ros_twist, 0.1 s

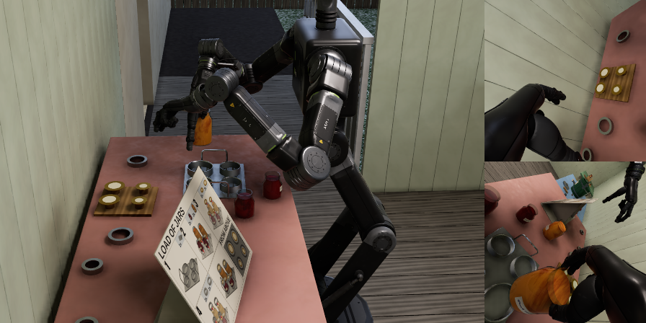R 386 -61 237, 30 12 -95, -5 99 11, 58, tips 15 11 124, 24 84 125, 7 84 125, -10 43 56, -22 42 51. L 454 356 331, 33 9 -94, -70 69 -18, 96, tips 15 12 123, 23 -106 124, 6 -106 125, -10 -40 66, -21 -39 60. Base. Camera 365 1920 1026, -5 -90 -44, -100 6 1

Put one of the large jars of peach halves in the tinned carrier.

right_twist: {linear: {x: 0.000, y: 0.000, z: 0.000}, angular: {x: 0.00, y: 0.00, z: 0.00}}
right_gripper: {position: 0.043}
right_thumb: {thumb_x: 0.000, thumb_y: 0.000, thumb_z: 0.000}
right_index: {index_x: 0.000, index_y: 0.000, index_z: 0.000}
right_middle: {middle_x: 0.000, middle_y: 0.000, middle_z: 0.000}
right_ring: {ring_x: 0.000, ring_y: 0.000, ring_z: 0.000}
right_little: {little_x: 0.000, little_y: 0.000, little_z: 0.000}
left_twist: {linear: {x: 0.000, y: 0.000, z: 0.000}, angular: {x: 0.00, y: 0.00, z: 0.00}}
left_gripper: {position: 0.096}
left_thumb: {thumb_x: 0.000, thumb_y: 0.000, thumb_z: 0.000}
left_index: {index_x: 0.000, index_y: 0.000, index_z: 0.000}
left_middle: {middle_x: 0.000, middle_y: 0.000, middle_z: 0.000}
left_ring: {ring_x: 0.000, ring_y: 0.000, ring_z: 0.000}
left_little: {little_x: 0.000, little_y: 0.000, little_z: 0.000}
cmd_vel: {linear: {x: 0.014, y: -0.025}, angular: {z: -0.01}}
